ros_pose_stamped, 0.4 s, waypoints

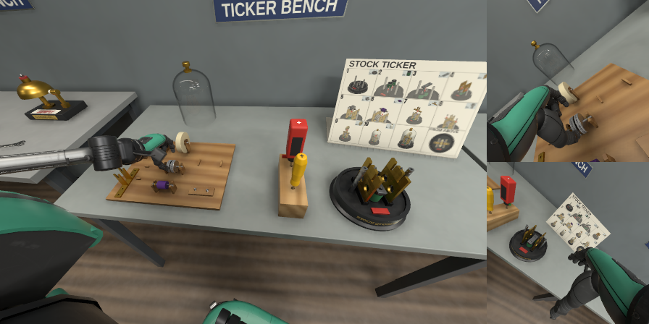R 417 -360 1098, 0 0 -100, 94 35 0, 96, tips 15 -12 123, 21 106 124, 4 106 125, -13 107 122, -28 104 102. L 422 451 879, 25 7 -97, -93 -26 -26, 35, tips 15 -13 124, 15 -81 126, 6 -44 74, -10 -40 66, -21 -39 59. Base. Head 24 38. Camera 139 34 1283, 63 32 -71, 40 -92 -6
right_pose: {position: {x: 0.4167, y: -0.3604, z: 1.0983}, orientation: {x: 0.572, y: 0.820, z: 0.000, w: 0.001}}
right_gripper: {position: 0.0960}
right_thumb: {thumb_x: 0.0150, thumb_y: -0.0120, thumb_z: 0.1231}
right_index: {index_x: 0.0211, index_y: 0.1057, index_z: 0.1242}
right_middle: {middle_x: 0.0040, middle_y: 0.1062, middle_z: 0.1253}
right_ring: {ring_x: -0.0125, ring_y: 0.1067, ring_z: 0.1216}
right_little: {little_x: -0.0281, little_y: 0.1044, little_z: 0.1022}
left_pose: {position: {x: 0.4224, y: 0.4514, z: 0.8794}, orientation: {x: -0.791, y: 0.598, z: -0.079, w: 0.101}}
left_gripper: {position: 0.0350}
left_thumb: {thumb_x: 0.0148, thumb_y: -0.0127, thumb_z: 0.1243}
left_index: {index_x: 0.0152, index_y: -0.0814, index_z: 0.1257}
left_middle: {middle_x: 0.0064, middle_y: -0.0439, middle_z: 0.0740}
left_ring: {ring_x: -0.0100, ring_y: -0.0400, ring_z: 0.0660}
left_little: {little_x: -0.0215, little_y: -0.0390, little_z: 0.0593}
base: {forward: 0.0000, left: 0.0000, turn_left: 0.000}
head: {pan: 0.413, tilt: 0.668}

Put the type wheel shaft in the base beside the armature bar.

right_pose: {position: {x: 0.4169, y: -0.3602, z: 1.0982}, orientation: {x: 0.572, y: 0.820, z: -0.001, w: 0.001}}
right_thumb: {thumb_x: 0.0149, thumb_y: -0.0119, thumb_z: 0.1231}
right_index: {index_x: 0.0211, index_y: 0.1056, index_z: 0.1243}
right_middle: {middle_x: 0.0039, middle_y: 0.1062, middle_z: 0.1253}
left_pose: {position: {x: 0.4232, y: 0.4538, z: 0.8473}, orientation: {x: -0.791, y: 0.598, z: -0.081, w: 0.105}}
left_gripper: {position: 0.0347}
left_thumb: {thumb_x: 0.0149, thumb_y: -0.0125, thumb_z: 0.1243}
left_index: {index_x: 0.0149, index_y: -0.0815, index_z: 0.1257}
left_middle: {middle_x: 0.0064, middle_y: -0.0439, middle_z: 0.0741}
left_ring: {ring_x: -0.0101, ring_y: -0.0408, ring_z: 0.0653}
left_little: {little_x: -0.0209, little_y: -0.0389, little_z: 0.0589}
